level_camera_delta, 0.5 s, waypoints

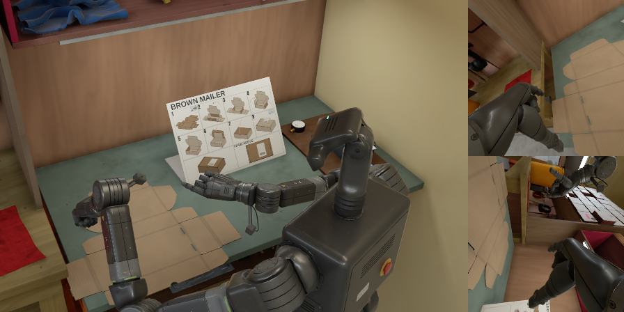R -69 1070 1291, -54 37 76, -82 -41 -39, 72, tips 15 -12 123, 15 105 124, 6 44 75, -10 40 66, -21 39 60. L -330 1037 1065, 0 100 0, 75 0 -67, 72, tips 15 12 123, 15 -105 124, 6 -44 75, -10 -40 66, -21 -39 60. Base. Camera 2097, 2 59 80, 100 -3 0

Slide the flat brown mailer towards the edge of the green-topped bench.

R520594484403555491499t500500500i500500501m500500500r500500500l500500500 L500500500500500500501t500500500i500500500m500500500r500500499l500501500 B500500500
